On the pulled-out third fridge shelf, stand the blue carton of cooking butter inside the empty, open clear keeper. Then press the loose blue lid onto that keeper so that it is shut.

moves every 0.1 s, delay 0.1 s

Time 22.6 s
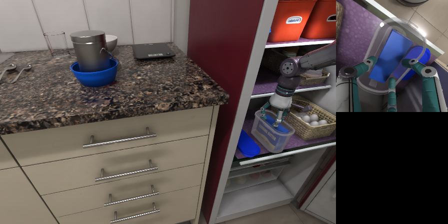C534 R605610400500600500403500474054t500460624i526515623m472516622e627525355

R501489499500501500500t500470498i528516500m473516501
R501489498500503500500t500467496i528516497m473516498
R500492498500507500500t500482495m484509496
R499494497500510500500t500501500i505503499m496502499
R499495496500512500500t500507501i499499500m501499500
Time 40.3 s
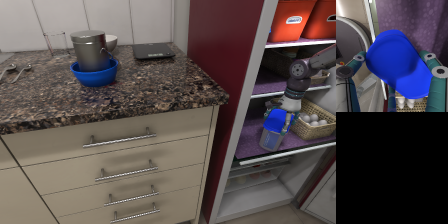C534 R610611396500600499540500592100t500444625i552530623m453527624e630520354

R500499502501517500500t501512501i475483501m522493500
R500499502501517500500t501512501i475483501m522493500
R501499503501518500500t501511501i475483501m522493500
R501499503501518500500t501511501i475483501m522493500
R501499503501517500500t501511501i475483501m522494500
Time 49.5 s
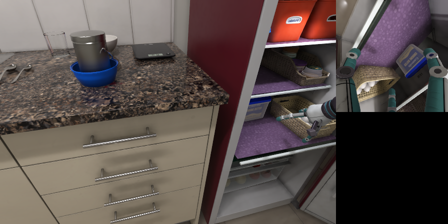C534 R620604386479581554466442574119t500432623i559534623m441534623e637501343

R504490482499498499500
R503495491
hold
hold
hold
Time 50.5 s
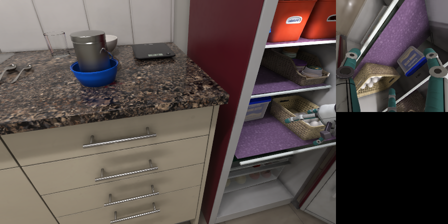C534 R621601381479582553464443574119t500432623i559534623m441534623e638498340

hold
hold
hold
hold
hold
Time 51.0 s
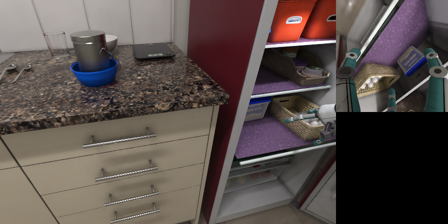C534 R621601381479582553464443574119t500432623i559534623m441534623e638498340

done
